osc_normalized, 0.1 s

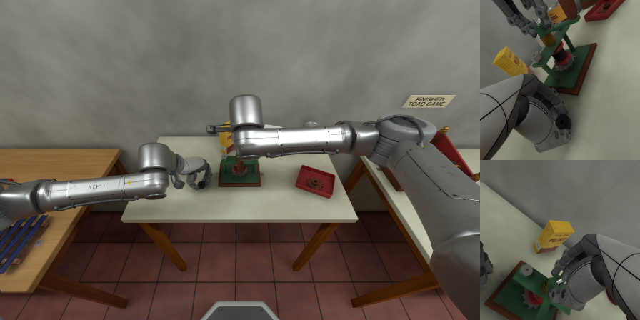R 610 2 898, -3 -2 -100, 100 2 -3, 19, tips 15 31 134, 26 67 135, 7 67 135, -11 47 60. L 552 144 782, 0 0 -100, -75 66 0, 22, tips 15 -30 134, 26 -68 135, 7 -67 135, -11 -45 61. Base. Head 0 46. Camera 136 1 1342, 69 0 -72, 0 -100 0

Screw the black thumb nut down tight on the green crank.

[0.000, 0.000, 0.000, 0.000, 0.000, 0.000, 0.61, -0.002, -0.011, 0.002, 0.000, 0.000, 0.000, 0.000, 0.009, 0.001, 0.000, 0.000, 0.000, -0.002, -0.001, 0.030, 0.000, 0.000, 0.000, 0.87, 0.000, 0.000, 0.000, 0.000, 0.000, 0.000, 0.000, 0.000, 0.000, 0.000, 0.000, 0.000, 0.000, 0.000, 0.000, 0.000, 0.000]
